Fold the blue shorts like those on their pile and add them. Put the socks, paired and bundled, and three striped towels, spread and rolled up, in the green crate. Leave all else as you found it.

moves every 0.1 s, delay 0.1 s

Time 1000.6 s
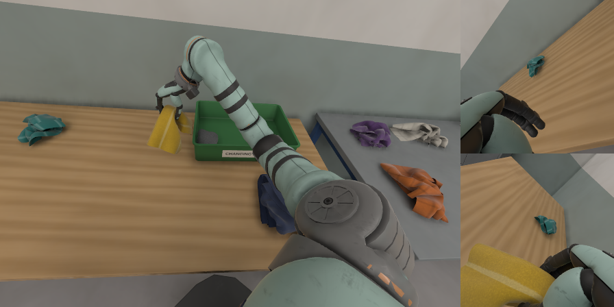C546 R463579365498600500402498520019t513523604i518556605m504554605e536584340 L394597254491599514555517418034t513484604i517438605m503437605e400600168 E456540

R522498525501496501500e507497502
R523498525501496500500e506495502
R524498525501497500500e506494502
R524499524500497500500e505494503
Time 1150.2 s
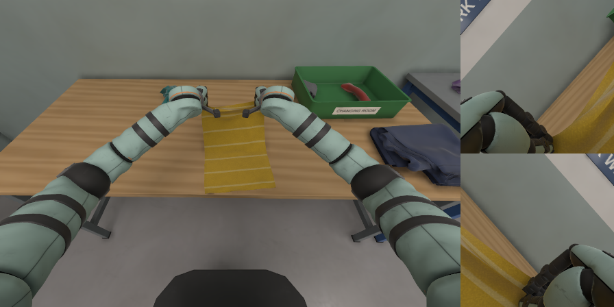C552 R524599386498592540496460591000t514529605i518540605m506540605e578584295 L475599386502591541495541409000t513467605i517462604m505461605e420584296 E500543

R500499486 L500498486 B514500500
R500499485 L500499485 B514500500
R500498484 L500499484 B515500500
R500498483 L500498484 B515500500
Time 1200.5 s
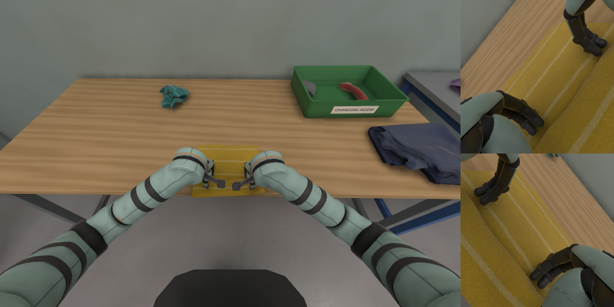C552 R515632325501599488486512598040t513514605i518566606m504565605e580610273 L480631326498599488486488402040t513487604i518434605m503435605e416609274 E500543

R500499495i499499499
R500499496
hold
hold
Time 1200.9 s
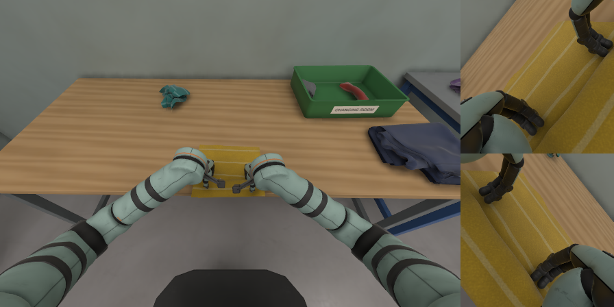C552 R515632323501599488486512598039t513514605i517565605m504565605e580610272 L480631326498599488486488402040t513487604i518434605m503435605e416609274 E500543

hold
Ri501501501 L500494500501500500500t500504500i500496500m500496500
L499489501502500500500
L499485501503500500500
L499483500505500499500
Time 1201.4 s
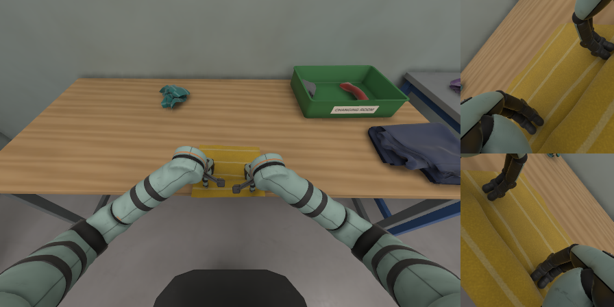C552 R515632323501599488486512598040t513514605i518565605m504565605e580610272 L480629327498599489486489402045t513489604i518432605m503432605e416608274 E500543

L499485497508500499500
L499489493512500499500
L499493487514500498500
L499495481515500498500
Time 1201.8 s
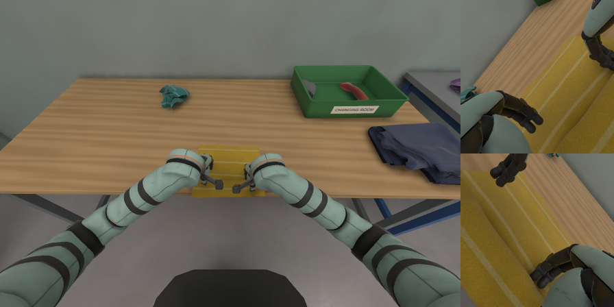C552 R515632323501599488486512598040t513514605i518565606m504565605e580610272 L480623326500600502486502401047t513490604i518430605m503431605e414609273 E500543

L500497478515500498500
Ri500500499 L500498479514500498500
L500499481514500498500
L500501484515500497500
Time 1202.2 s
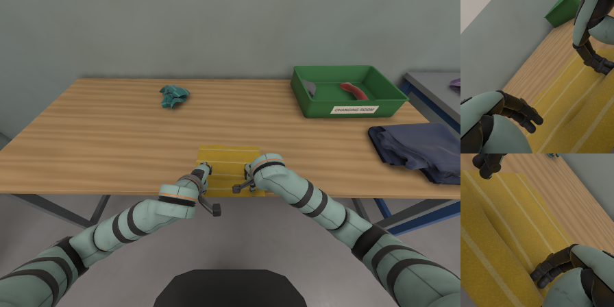C552 R515632323501599488486512598040t513514605i518566605m504565605e580610272 L479621319503597524486524404047t513491604i518430605m503431605e409612264 E500543

L499507487515500498500
Ri500500501 L500514490513500498500
L500518494511500498500
L499517496509500499500e491497495
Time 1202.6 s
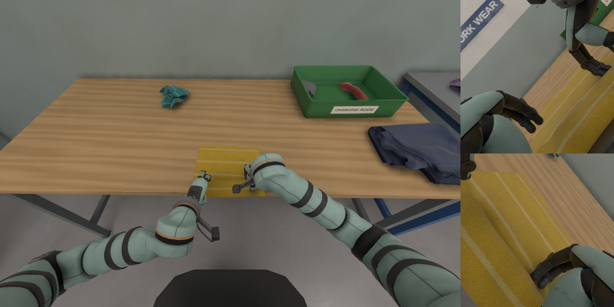C552 R515632323501599488486512598040t513514605i518566605m504565605e580610272 L480625314506589545488545412048t513491604i518430605m503431605e403612257 E500543

L500513497506500499500
L500509498504500499500
hold
Ri500501500 L500500499
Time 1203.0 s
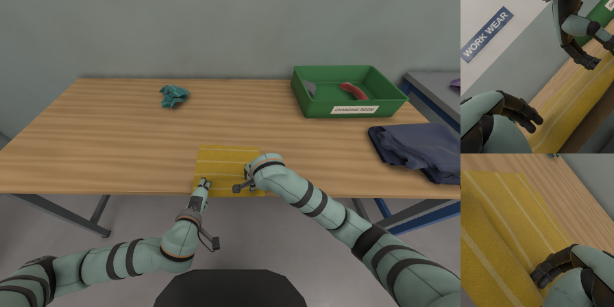C552 R515632323501599488486512598039t513514605i518565606m504565605e580610272 L479631313507584553488554416048t513491604i518430605m503431605e400611255 E500543

hold
hold
L500500503
Ri499501499 L500501506
L500501507
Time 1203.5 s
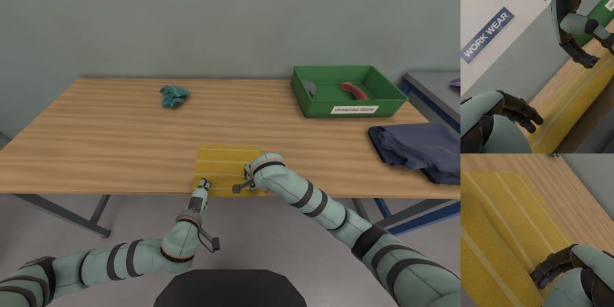C552 R515632323501599488486512598040t513514605i518565606m504565605e580610272 L479632314508584554488554417048t513491604i518430605m503431605e400611255 E500543

L501500507
L501499507
Ri501500501 L500498507
L500496506
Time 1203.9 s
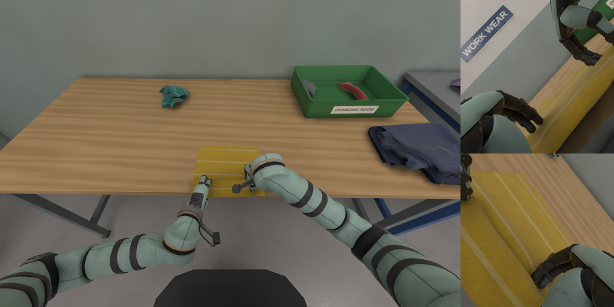C552 R515632323501599488486512598040t513514605i517566605m504565605e580610272 L480633317508584554489554417048t513491604i518430605m503431605e400611257 E500543

L500494505
Ri500499500 L500492503
L500491501e499496506
L500491501
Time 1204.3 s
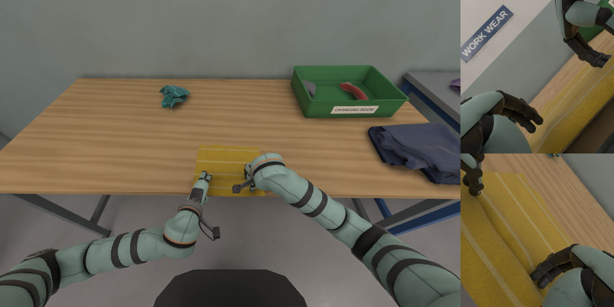C552 R515632323501599488486512598040t513514605i518566606m504565605e580610272 L479631319508584554488554417048t513491604i518430605m503431605e401610258 E500543

L500492502
L500493504
L501494505
L501496503
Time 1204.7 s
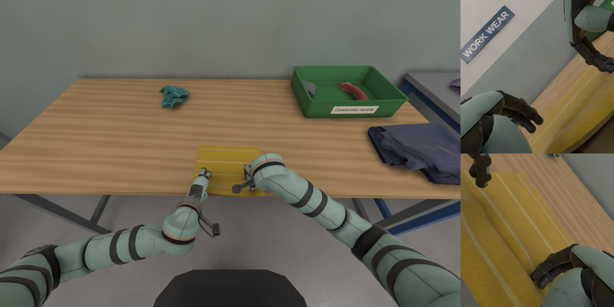C552 R515632323501599488486512598040t513514605i518566605m504565605e580610272 L479628321508584554488554417048t513491604i518430605m503431605e401609260 E500543

hold
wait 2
L500499498t500496500i500503500m500503500
L499500497t500494500i500505500m500505500
L499501497i500505500
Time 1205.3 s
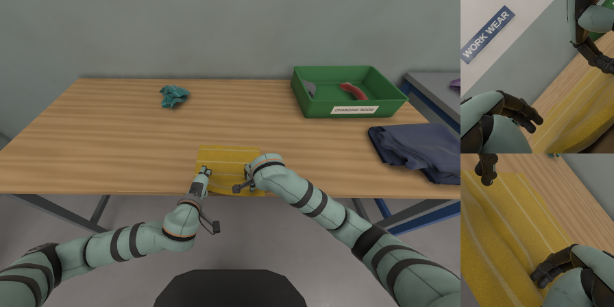C552 R515632323501599488486512598040t513514605i518565605m504565605e580610272 L480627322508584554488554417047t513491604i518430605m503431605e401609261 E500543

L500501497501501501500t500495500i500505500m500505500
L500500497t500496500i500505500m500505500
L500500496500500500500i500505500m500505500
L500501496t500497500i500504500m500505500
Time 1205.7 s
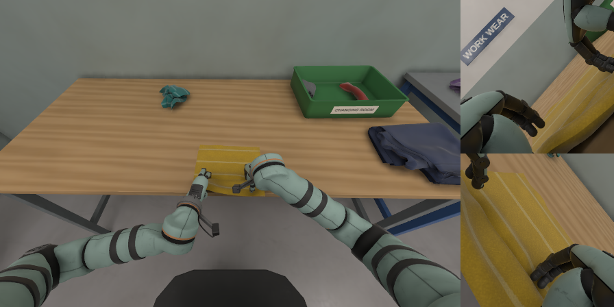C552 R515632323501599488486512598040t513514605i518565605m504565605e580610272 L479628321507584554487555417036t513485604i518436605m503436605e400609260 E500543

L500500497t500497500i500504500m500505500
L499500497t500497500i500504500m500505500
L499500497t500496500i500504500m500505500
L500500497i500504500m500505500
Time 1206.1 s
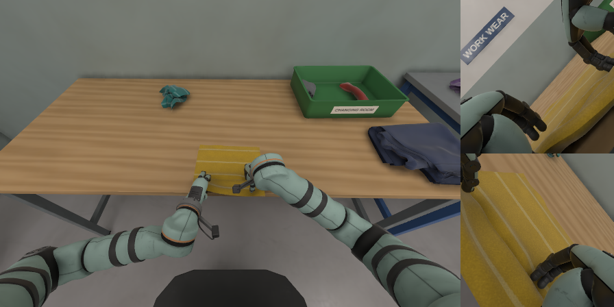C552 R515632323501599488486512598040t513514605i518565605m504565605e580610272 L479629320507584554488555417026t513481604i518442605m503443605e400609259 E500543

L500500497t500496500i500504500m500505500
L500500497t500496500i500504500m500505500
L500501497t500496500i500505500m500505500
L500501497t500496500i500505500m500505500
